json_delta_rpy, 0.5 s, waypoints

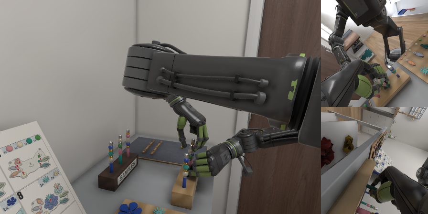R 482 248 70, 46 81 -37, -87 49 1, 0, tips 16 36 124, 17 56 126, 7 45 63, -10 43 56, -22 42 51. L 485 249 155, -1 1 -100, 67 74 0, 22, tips 15 -29 124, 24 -65 125, 7 -66 125, -10 -40 62, -21 -40 55. Base. Camera -65 479 404, 95 -22 -21, -22 -97 3

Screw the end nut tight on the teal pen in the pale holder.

{"right": {"position": {"x": -0.4, "y": 0.0, "z": -0.4}, "rotation": {"roll": -0.1, "pitch": 0.0, "yaw": 0.0}, "thumb": {"thumb_x": 2.4, "thumb_y": 14.1, "thumb_z": -4.9}, "index": {"index_x": 1.4, "index_y": -14.3, "index_z": -5.3}, "middle": {"middle_x": 0.0, "middle_y": 0.0, "middle_z": -0.1}, "ring": {"ring_x": 0.2, "ring_y": -0.2, "ring_z": 0.0}, "little": {"little_x": 0.4, "little_y": 0.0, "little_z": 0.1}}, "left": {"position": {"x": -3.1, "y": 0.8, "z": -0.1}, "rotation": {"roll": 0.0, "pitch": -0.4, "yaw": 59.9}, "grip": 0.22, "thumb": {"thumb_x": 0.1, "thumb_y": 0.6, "thumb_z": 0.0}, "index": {"index_x": 0.0, "index_y": 0.4, "index_z": 0.0}, "middle": {"middle_x": -0.1, "middle_y": 0.2, "middle_z": 0.0}, "ring": {"ring_x": 0.0, "ring_y": -0.3, "ring_z": 3.6}, "little": {"little_x": -0.3, "little_y": 0.1, "little_z": 3.5}}, "base": {"forward": 0.1, "left": -0.2, "turn_left": 0.0}}
